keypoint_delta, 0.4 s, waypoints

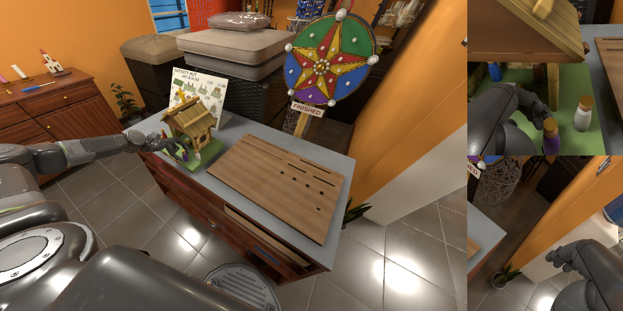R 504 147 145, 0 100 0, 50 0 87, 96, tips 15 -12 123, 21 106 124, 4 106 125, -13 107 122, -28 104 102. L -243 547 517, 53 84 -12, -23 1 -97, 38, tips 15 -20 124, 24 -73 125, 6 -74 125, -10 -40 65, -22 -39 59. Base. Head 20 46. Camera 609, 0 73 68, 100 0 0

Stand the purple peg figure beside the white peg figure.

R500500500500500500500500500 L474426502469516507482511494t500500500i500501500m500500500r500500501l500500500 E500500
